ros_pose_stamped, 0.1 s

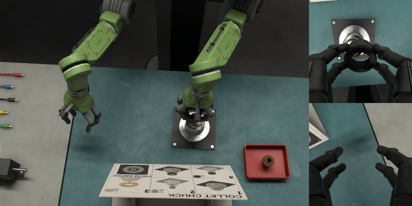R 525 -275 1024, 34 -6 -94, -24 -97 -3, 60, tips 19 -38 146, 18 38 147, -18 38 146, -18 -38 147. L 426 92 1020, 13 -5 -99, 6 -100 6, 38, tips 19 27 145, 18 -28 146, -18 -28 146, -18 27 146. Base. Camera 858 82 2175, -36 -10 -93, -19 98 -3
right_pose: {position: {x: 0.5251, y: -0.2749, z: 1.0240}, orientation: {x: 0.977, y: -0.120, z: 0.174, w: 0.008}}
right_gripper: {position: 0.0602}
right_thumb: {thumb_x: 0.0187, thumb_y: -0.0384, thumb_z: 0.1462}
right_index: {index_x: 0.0184, index_y: 0.0378, index_z: 0.1467}
right_middle: {middle_x: -0.0184, middle_y: 0.0380, middle_z: 0.1465}
right_ring: {ring_x: -0.0184, ring_y: -0.0381, ring_z: 0.1466}
left_pose: {position: {x: 0.4257, y: 0.0923, z: 1.0204}, orientation: {x: 0.997, y: 0.034, z: 0.066, w: 0.026}}
left_gripper: {position: 0.0382}
left_thumb: {thumb_x: 0.0192, thumb_y: 0.0267, thumb_z: 0.1455}
left_index: {index_x: 0.0184, index_y: -0.0275, index_z: 0.1459}
left_middle: {middle_x: -0.0184, middle_y: -0.0276, middle_z: 0.1456}
left_ring: {ring_x: -0.0184, ring_y: 0.0273, ring_z: 0.1458}
base: {forward: 0.0000, left: 0.0000, turn_left: 0.000}

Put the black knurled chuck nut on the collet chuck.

right_pose: {position: {x: 0.5254, y: -0.2750, z: 1.0238}, orientation: {x: 0.977, y: -0.120, z: 0.174, w: 0.008}}
right_gripper: {position: 0.0612}
right_thumb: {thumb_x: 0.0187, thumb_y: -0.0386, thumb_z: 0.1462}
right_index: {index_x: 0.0184, index_y: 0.0384, index_z: 0.1466}
right_middle: {middle_x: -0.0184, middle_y: 0.0386, middle_z: 0.1464}
right_ring: {ring_x: -0.0184, ring_y: -0.0384, ring_z: 0.1466}
left_pose: {position: {x: 0.4256, y: 0.1050, z: 1.0099}, orientation: {x: 0.997, y: 0.075, z: 0.014, w: 0.005}}
left_gripper: {position: 0.0234}
left_thumb: {thumb_x: 0.0186, thumb_y: -0.0012, thumb_z: 0.1333}
left_index: {index_x: 0.0184, index_y: 0.0141, index_z: 0.1256}
left_middle: {middle_x: -0.0184, middle_y: 0.0127, middle_z: 0.1262}
left_ring: {ring_x: -0.0184, ring_y: -0.0135, ring_z: 0.1258}
base: {forward: -0.0002, left: 0.0000, turn_left: 0.000}
